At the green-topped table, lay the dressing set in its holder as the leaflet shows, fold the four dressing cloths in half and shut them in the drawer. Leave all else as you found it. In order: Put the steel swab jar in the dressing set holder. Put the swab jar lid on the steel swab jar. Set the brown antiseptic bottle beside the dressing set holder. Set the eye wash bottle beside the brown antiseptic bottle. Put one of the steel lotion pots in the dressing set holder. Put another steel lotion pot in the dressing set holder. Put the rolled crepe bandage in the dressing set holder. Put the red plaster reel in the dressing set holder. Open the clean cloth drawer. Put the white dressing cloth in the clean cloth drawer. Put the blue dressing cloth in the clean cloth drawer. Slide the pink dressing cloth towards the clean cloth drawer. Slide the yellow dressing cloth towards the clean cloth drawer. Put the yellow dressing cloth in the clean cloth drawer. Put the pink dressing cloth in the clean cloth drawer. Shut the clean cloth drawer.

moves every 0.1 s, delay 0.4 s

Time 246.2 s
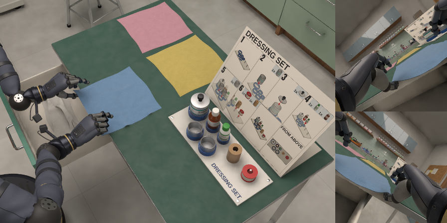C555 R445761421560565547550424541033t515514624i515581626m506544574r490540566l478539560e425711320 L419761460567564537444577469033t515486624i515419626m506457574r490460566l478461560e327714492

R498502499i500494500 L498503499i500506500
R498502499t500504500i500494500 L498502499t500496500i500506500
R498502499t500504500i500494500 L498502499t500496500i500506500
R498502499t500504500i500494500 L498502499t500496500i500506500
R498503498t500504500i500494500 L498502499t500496500i500506500
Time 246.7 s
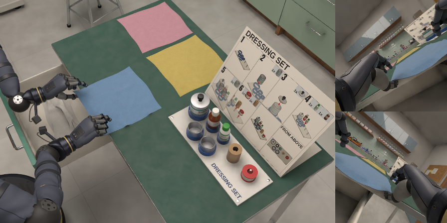C555 R445762420560565547551424541025t515519624i515573626m506544574r490540566l478539560e425711319 L418763460567564537444577469024t515481624i515427626m506457574r490460566l478461560e327715492

Rt500504500i500494500 L498503499t500496500i500506500
R499502498t500504500i500493500 L498503499t500496500i500506500
R499503499t500504500i500493500 L498502500t500496500i501507500
R498503499t500504500i501493500 L498502500t500496500i501507500
R498502499t500504500i501493500 L498502499t500496500i501507500
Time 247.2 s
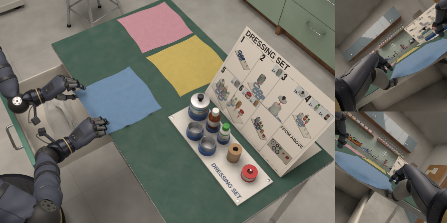C555 R444764419560565548551424541015t515524624i515565626m506544574r490540566l478539560e424712319 L417764459567564537444577469015t515476624i515436626m506457574r490460566l478461560e326716492

R499501499t500505500i501493499 L499502499t500495500i501507499
R499501499t500505500i501493498 L499501499t500495500i501507498
Rt500505500i501494498 Lt500495500i501506498
Rt500505500 Lt500495500
Rt500505500 Lt500495500
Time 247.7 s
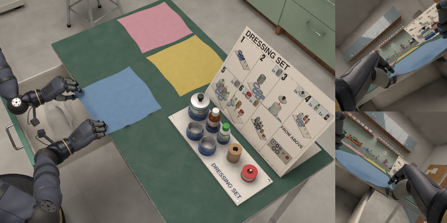C555 R443765419560565548551424541004t515530624i516555626m506544574r490540566l478539560e424713319 L416765459567564537444577469004t515470624i516445626m506457574r490460566l478461560e326717491

Rt500506500 Lt500494500
Rt500507499 Lt500493499
Rt500508499 Lt500492499
Rt500506498i500498499 Lt501494498i501503499
Rt501512496i502491497m500500498r500500498l500500499 Lt502487496i502510497m500500498r500500498l501500498
Rt502518493i503484493m500500497r500500497l501500497 Lt502481493i503517493m500500497r500500497
Rt502520492i503481492 Lt502479492i503519492m500500497l501500497
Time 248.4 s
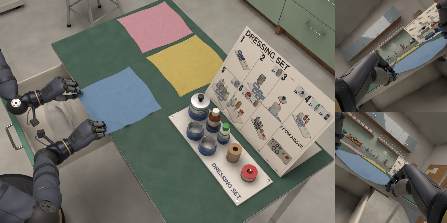C555 R443765418560565547551424541000t515537625i517552626m506544574r490540566l478539560e424713319 L416765459567564537444577469000t514464625i517448626m506457574r490460566l478461560e326717491

Rm500500497r500500497 Lm500500497r500500497
Rm500500497r500500497l501500498 Lm500500497r500500497l501500498
Rm500500497l500500498 Lm500500497l500500498
Rm500500497r500500497l500500498 Lm500500497r500500497l500500498
Rm500500497l500500498 Lm500500497l500500498
Rm500500497r500501497l500501498 Lm500500497r500499497l500499498
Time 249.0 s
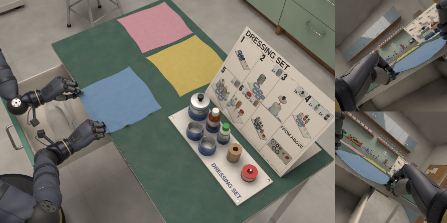C555 R443765418560565547551424541000t515539624i519552626m506544571r490540563l479539557e424713319 L416765459567564537444577469000t514463625i517448626m506456571r490460563l479460557e326717491

Rm500500497l500501498 Lm500500497l500499498
Rm500500497r500501498l500501498 Lm500500497r500499498l500499498
Lm500499498l500499498
Rm500501498r499501499l500501499 Lr499499499
Rl500501499 Lm500499499r499499499l500499499
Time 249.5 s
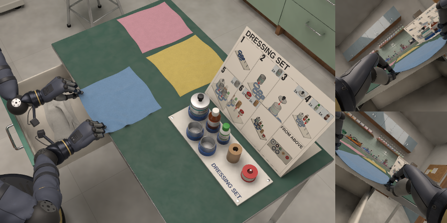C555 R443765418560565547551424541000t515539624i519552626m506544566r490540559l479540554e424713319 L416765459567564537444577469000t514463625i517448626m506456566r490460559l479460554e326717491

Rr499501499
Rr500501499 Lr500499499
Rr500502499
hold
Lr500499500
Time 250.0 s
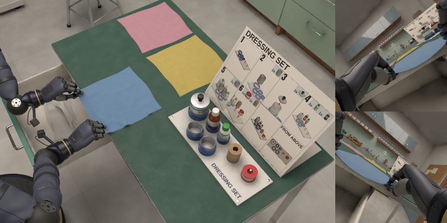C555 R443765418560565547551424541000t515539624i519552626m506545563r490541557l478541552e424713319 L416765459567564537444577469000t514463625i517448626m506455563r490458557l478459551e326717491

hold
hold
hold
hold
hold
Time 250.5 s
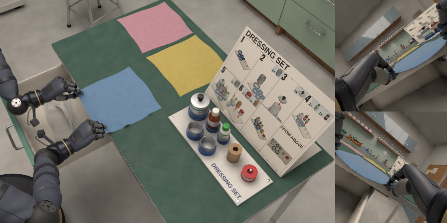C555 R443765418560565547551424541000t515539624i519552626m506545563r490543556l478542551e424713319 L416765459567564537444577469000t514463625i517448626m506455563r490457556l478458551e326717491

hold
hold
hold
hold
hold
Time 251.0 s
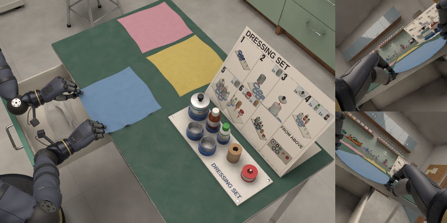C555 R443765418560565547551424541000t515539624i519552626m506545563r490543556l478542551e424713319 L416765459567564537444577469000t514463625i517448626m506455563r490457556l478458551e326717491

hold
hold
hold
hold
hold
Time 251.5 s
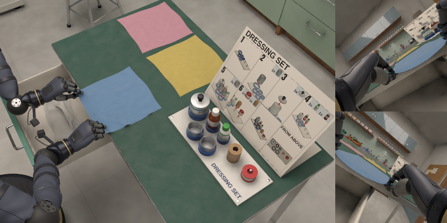C555 R443765418560565547551424541000t515539624i519552626m506545563r490543556l478542551e424713319 L416765459567564537444577469000t514463625i517448626m506455563r490457556l478458551e326717491

hold
hold
hold
hold
hold
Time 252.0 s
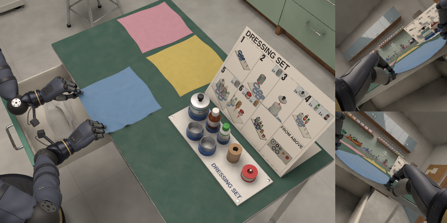C555 R443765418560565547551424541000t515539624i519552626m506545563r490543556l478542551e424713319 L416765459567564537444577469000t514463625i517448626m506455563r490457556l478458551e326717491

hold
hold
hold
Rt502518493
hold
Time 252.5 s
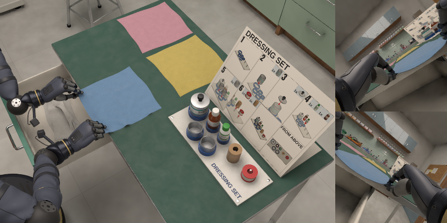C555 R443765418560565547551424541000t515539624i519552626m506545563r490543556l478542551e424713319 L416765459567564537444577469000t514462625i517448626m506455563r490457556l478458551e326717491

hold
hold
hold
hold
hold
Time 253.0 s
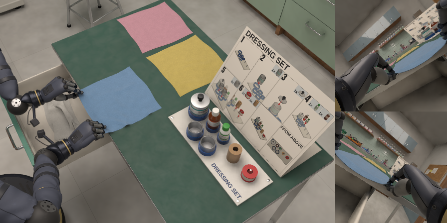C555 R443765418560565547551424541000t515539624i519552626m506545563r490543556l478542551e424713319 L416765459567564537444577469000t514462625i517448626m506455563r490457556l478458551e326717491

hold
hold
hold
hold
hold
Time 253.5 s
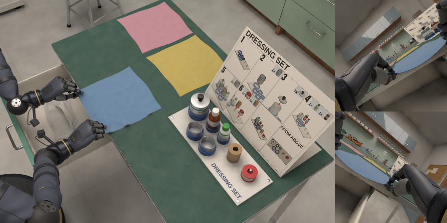C555 R443765418560565547551424541000t515539624i519552626m506545563r490543556l478542551e424713319 L416765459567564537444577469000t514462625i517448626m506455563r490457556l478458551e326717491

hold
hold
hold
hold
hold
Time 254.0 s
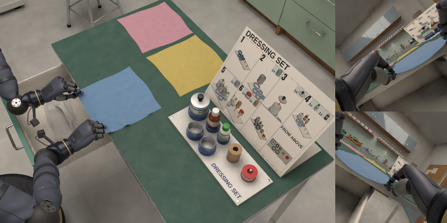C555 R443765418560565547551424541000t515539624i519552626m506545563r490543556l478542551e424713319 L416765459567564537444577469000t513462625i517448626m506455563r490457556l478458551e326717491

hold
hold
hold
hold
hold
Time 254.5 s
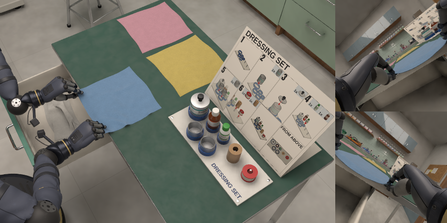C555 R443765418560565547551424541000t515539624i519552626m506545563r490543556l478542551e424713319 L416765459567564537444577469000t513462625i517448626m506455563r490457556l478458551e326717491

hold
hold
hold
hold
hold
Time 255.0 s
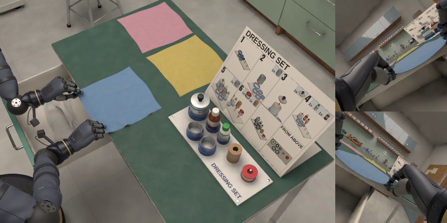C555 R443765418560565547551424541000t515539624i519552626m506545563r490543556l478542551e424713319 L416765459567564537444577469000t513462625i517448626m506455563r490457556l478458551e326717491

hold
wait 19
R499497500 L499497501
R497492501500500501500 L497493501500500501500
R495485503499500502500e504492500 L495486502499500502500e498488509
R493480504498500503500e505489500 L493480503498500503500e497484512
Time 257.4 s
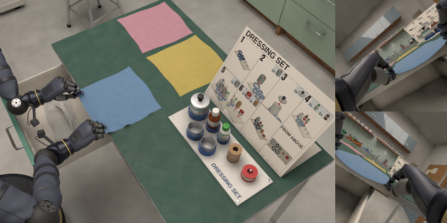C555 R443765418560565547551424541000t515539624i519552626m506545563r490543556l478542551e424713319 L416765459567564537444577469000t513462625i517448626m506455563r490457556l478458551e326717491

R492476504497500503500 L492475504498500504500e494482514
R491474504497500503500 L491473505498500504500e493482514
R490472505497500504500 L491472505498500504500e492481514
R490473505497500504500 L490473505498500505500e492481513
R490473506497500504500 L490474506498500505500e491481513
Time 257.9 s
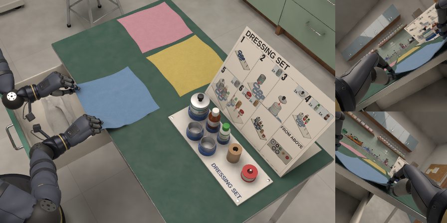C555 R440758419557568546553426542000t515539624i519552626m506545563r490543556l478542551e425710319 L413759460565567535441574468000t513462625i517448626m506455563r490457556l478458551e325713495

R490474507497500504500 L490474507498500505500e490481512
R489474508496500504500 L489474508497500505500e489479512
R487475509496500505500 L488475508497500505500
R486476510496500505500 L487476509497500505500
R487476510496500505500 L487476510497500506500
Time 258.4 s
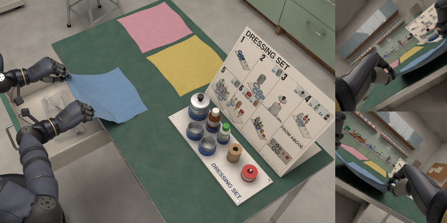C555 R435744422552574542558433546000t514540624i519552626m506545563r490543556l478542551e427704319 L408744462559574532435567465000t513462625i517448626m506455563r490457556l478458551e320703502

R487476510496500505500 L487476510497500506500e485476510
R487476510496500505500 L487476510498500505500
R487477510496500505500e507488523 L487477510498500506500
R487477510496500505500e506487525 L487478510497500506500
R486478511497500505500e506488524 L486479510497500506500
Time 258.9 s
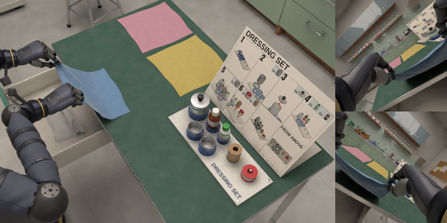C555 R428731427545582536564442551000t514540624i519552626m506545563r490543556l478542551e431700326 L401731467551581528428558461000t513462625i517448626m506455563r490457556l478458551e312692508

R485480510496500505500 L486480510497499506500
R485482509496500505500 L486481509497500506500
R486483509496500505500 L486482509497500505500
R486483510496500505500 L486483509497500505500
R486484510496500505500 L486485510497500506500
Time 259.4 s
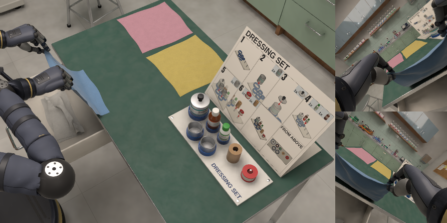C555 R420719432537588530568452555000t514540624i519552626m506545563r490543556l478542551e434694338 L393719472542588523423548459000t513462625i517448626m506455563r490457556l478458551e303680513

R488488510497500504500 L488489510498500505500
R490495509497500503500 L490494509498500504500
R493504508 L493504507
R496512507 L496512507e492503500
R498519505 L498519505
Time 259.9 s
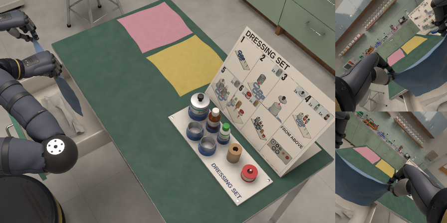C555 R412710437529593523572463558000t514540624i519552626m506545563r490543556l478542551e435689352 L385710477533593518419538456000t513462625i517448626m506455563r490457556l478458551e292673514

R500522503501500499500 L499522504501500499500
R500523502502500498500e499511497 L500524502501500498500
R501524501502500498500e498510497 L501523501501500497500
R501524500502500498500 L501524501501500497500
R501524500502500498500 L500524500501500497500
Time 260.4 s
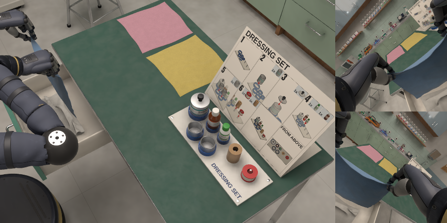C555 R409716440528594521573465559000t514540624i519552626m506545563r490543556l478542551e434691358 L382716481531594517418535456000t513462625i517448626m506455563r490457556l478458551e285673515

R500522500502500498500 L500522500502500498500
R500520500502500498500 L501519500501500498500e502511499
R500514500 L501515500501500498500e501507500
R500509500501500499500 L500509500
R500504500 L499504500
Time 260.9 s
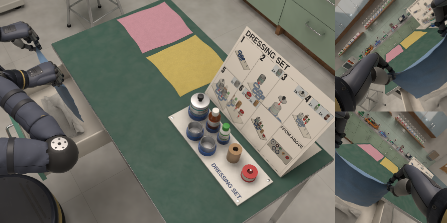C555 R409729441531592525572460558000t514540624i519552626m506545563r490543556l478542551e433698356 L382729481535592519419540456000t513462625i517448626m506455563r490457556l478458551e285682515

hold
hold
hold
hold
hold
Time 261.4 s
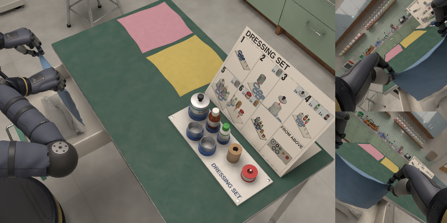C555 R409734441533591527571458557000t514540624i519552626m506545563r490543556l478542551e432702355 L383734482537591520420542457000t513462625i517448626m506455563r490457556l478458551e285686515

L500500500
hold
hold
hold
hold
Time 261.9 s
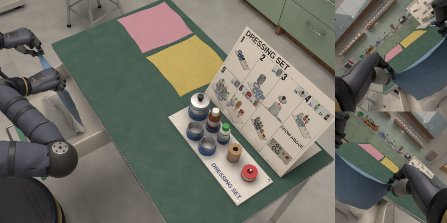C555 R409734441533591527571458557000t514540624i519552626m506545563r490543556l478542551e432702355 L383734482537591520420542457000t513462625i517448626m506455563r490457556l478458551e285686515

hold
hold
hold
hold
hold
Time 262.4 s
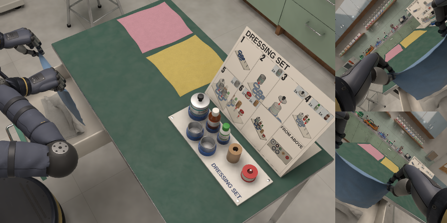C555 R409734441533591527571458557000t514540624i519552626m506545563r490543556l478542551e432702355 L383734482537591520420542457000t513462625i517448626m506455563r490457556l478458551e285686515

hold
hold
hold
hold
hold
hold
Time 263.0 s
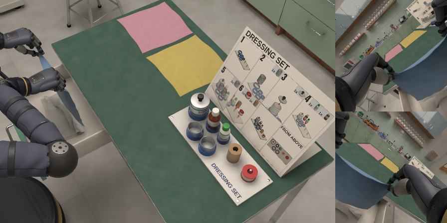C555 R409734441533591527571458557000t514540624i519552626m506545563r490543556l478542551e432702355 L383734482537591520420542457000t513462625i517448626m506455563r490457556l478458551e285686515

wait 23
R500502500 L500502500
R499505500 L500505500
R499510499 L499510499
R498514499e499504499 L498514499
R497516498 L496516498
R494516496 L494516496
R492516494 L492516494
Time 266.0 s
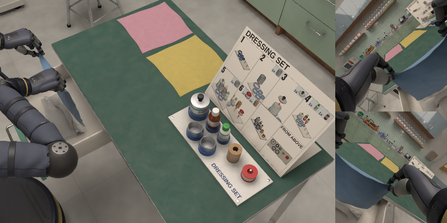C555 R409735441533591527571458557000t514540624i519552626m506545563r490543556l478542551e431702355 L383735482537591520420542457000t513462625i517448626m506455563r490457556l478458551e285686514

R490515493 L490515493
R489514493 L489514493
R488514493 L488514493e498507498
R488514493 L488514493e497506499
R488514492 L489514493e497508498
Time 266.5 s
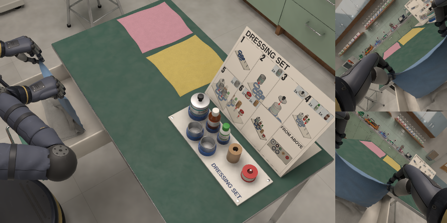C555 R407744439533591527571458557000t514540624i519552626m506545563r490543556l478542551e430707354 L380744480537591520420542457000t513462625i517448626m506455563r490457556l478458551e285692514

R488514492 L488514492e496510498
R488514492e496508503 L488514492e497510498
R488514493 L488514493e496509498
R489514493 L489514493e497509497
R489514492 L488514492e497509497
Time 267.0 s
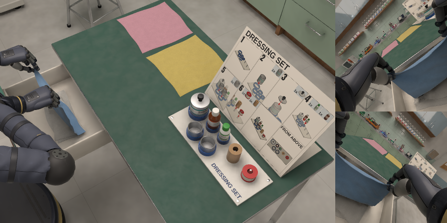C555 R401751435533591527571458557000t514540624i519552626m506545563r490543556l478542551e427713354 L374751476537591520420542457000t513462625i517448626m506455563r490457556l478458551e283696513

R488514492 L488514492
R488514492 L489514492
R488514493 L489514493
R489514493 L488514493
R489514492 L488514493
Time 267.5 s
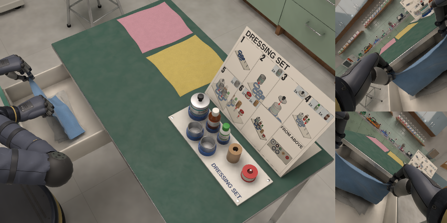C555 R394759431533591527571458557000t514540624i519552626m506545563r490543556l478542551e425717355 L368759472537591521420542457000t513462625i517448626m506455563r490457556l478458551e281701511

R488514492 L488514493
R488514493e493510503 L489514493
R489513493e493509502 L490513493e500508497
R491511494e491512496 L491511493e501506497
R493509495e491512492 L493508495e500504498
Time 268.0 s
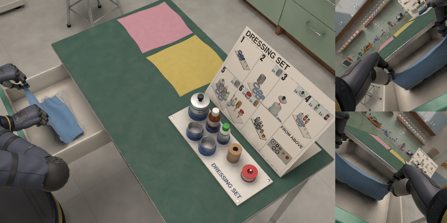C555 R388767427533591527571458557000t514540624i519552626m506545563r490543556l478542551e421724355 L361767468537591520420542457000t513462625i517448626m506455563r490457556l478458551e279707509

R496506497e493509493 L495506497
Re497505496
hold
R500500500
hold
